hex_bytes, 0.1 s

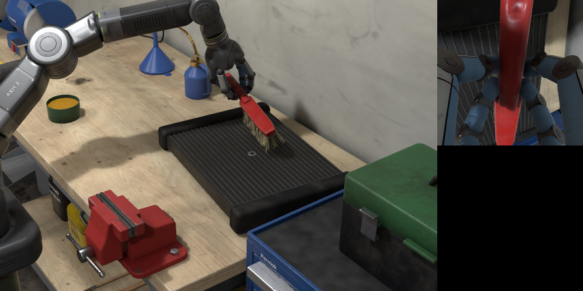R 42 823 1675, 34 94 10, 87 -28 -40, 24, tips 0 -21 144, 18 4 144, 2 19 145, -19 -4 145. Camera 968, -1 51 86, 100 1 0

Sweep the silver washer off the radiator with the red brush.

800800800800800800F06800800800800800800800800800800800800
